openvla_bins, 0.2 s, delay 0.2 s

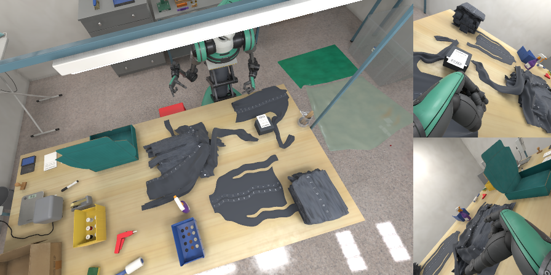R -210 -353 1476, 62 77 -15, -78 59 -20, 71, tips 15 -12 123, 15 104 124, 6 44 74, -10 40 66, -22 39 60. L 296 -364 1553, -74 61 27, -57 -79 22, 0, tips 21 -44 80, 18 -47 124, 6 -43 75, -10 -40 66, -22 -39 60. Base. Camera 1450, -8 -44 -90

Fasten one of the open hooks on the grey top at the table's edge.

128 128 129 128 128 127 116 128 134 128 128 122 129 128 128 128 128 128 128 128 128 128 128 128 129 128 129 129 0 128 128 128 128 128 128 128 128 128 128 128 128 128 128 128 128 128 128
